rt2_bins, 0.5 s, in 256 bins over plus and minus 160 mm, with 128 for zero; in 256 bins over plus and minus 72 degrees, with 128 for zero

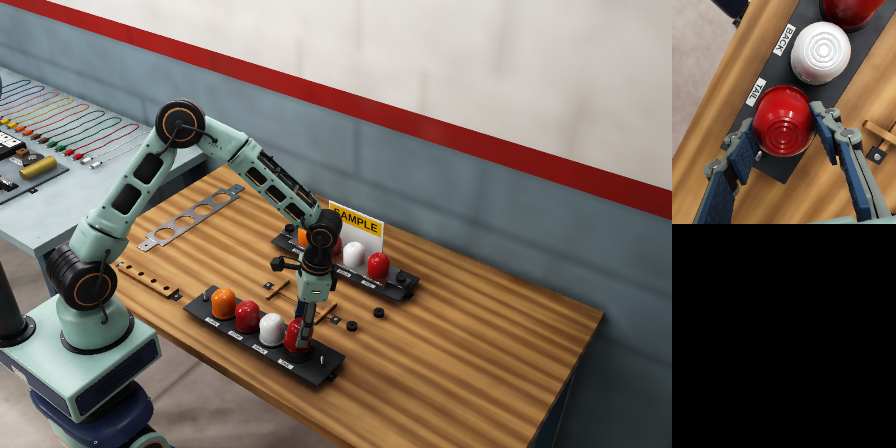R 347 -287 101, -15 15 -98, 71 71 0, 58. Base. Camera -475 -1001 1190, 65 48 -59, 59 -81 -1

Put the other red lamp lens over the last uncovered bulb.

0 126 130 119 124 123 128 165 128 128 128
